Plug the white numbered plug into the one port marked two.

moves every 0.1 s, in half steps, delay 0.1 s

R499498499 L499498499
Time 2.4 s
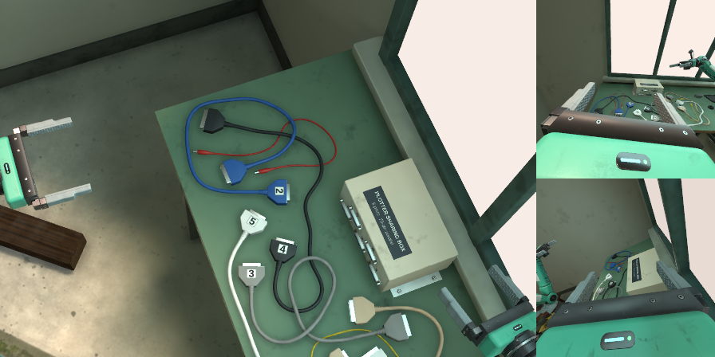C568 R597836340450519584585531543110e599868215 L434812385594507533532511406110e369887320

hold
L503494497503502497500
L513486496504504493500e504500504
L523478495507506490500e501496507
L530470494509508486500e501496510
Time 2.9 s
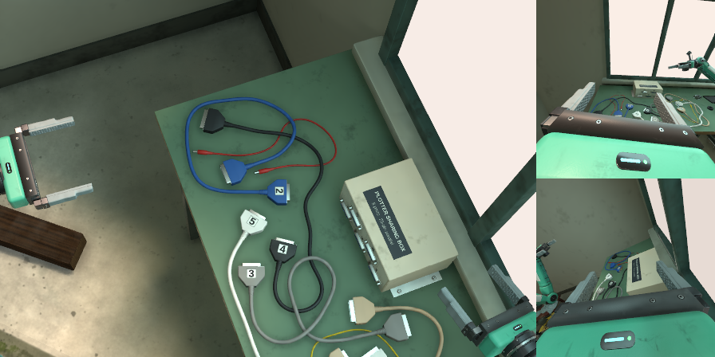C568 R597836340450519584585531543110e599868216 L436811385595505532531512406110e369887321

L537464493510510482500e505498511
L543458490512512478500e508498514
L547450486512512472500e509496516
L549446484512512469500e511496517
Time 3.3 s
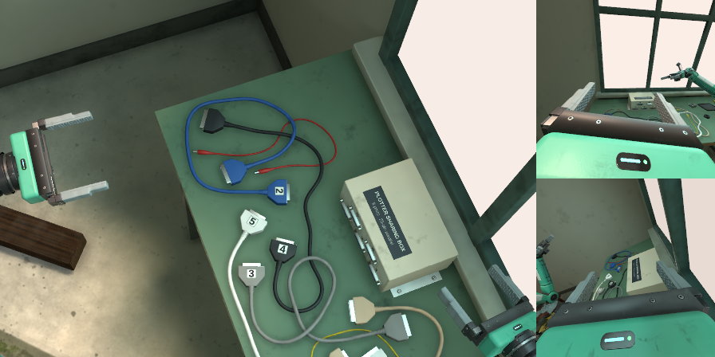C568 R597836340450519584585531543110e599868216 L444803383597490524525515405110e370886323

L550444486509512466500e514494520
L550442489507510463500e515494522
L547442491505508462500e515494522
L545446496501506460500e515492524
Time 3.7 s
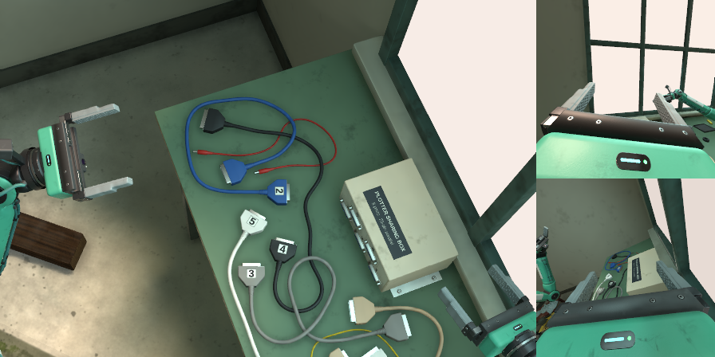C568 R597836340450519584585531543110e599868216 L456791381593465514521516404110e372885328

L544452503494502462500e515492524
L542462510488498461500e518492525
L542474518483496464500e518492525
L544488527477492470500e516490526
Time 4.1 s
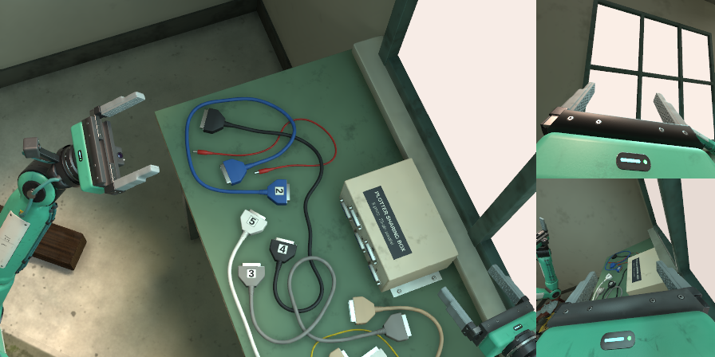C568 R597836340450519584585531543110e599868215 L466780381579440514522507403110e375882333

L547504533472488477500e516488526
L550524538469486482500e515488524
L554542540465482489500e513486526
L561566541459480500500e515484527
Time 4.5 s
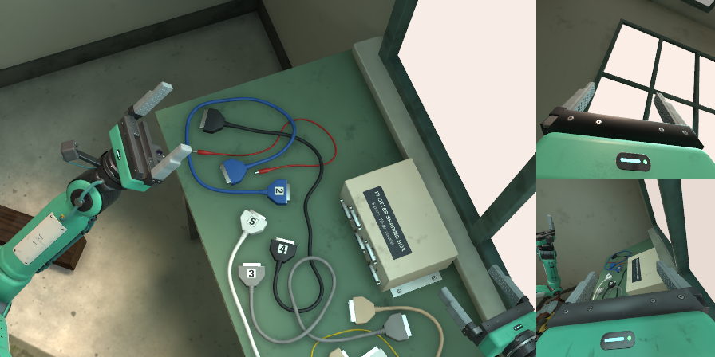C568 R597836340450519584585531543110e599868215 L477781389564431533529482406110e379880339

L570586536457482510500
L580610526454484518500
L584632514454486530500
L582648500456490541500
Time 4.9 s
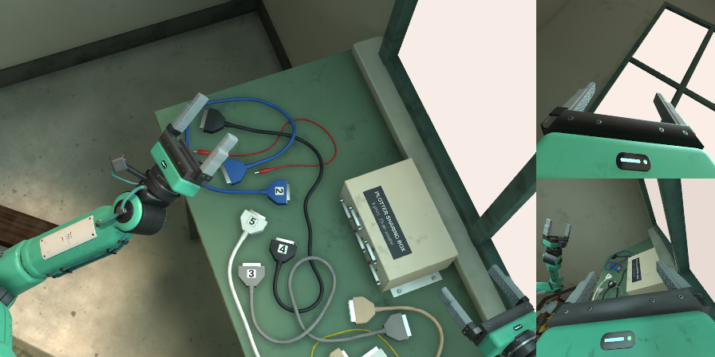C568 R597836340450519584585531543110e599868215 L493800397561450561543456421110e383876345

L568660488459490550500
L552662476462492555500e516474532
L534660466467494558500e512470533
L514650462473496559500e512474527
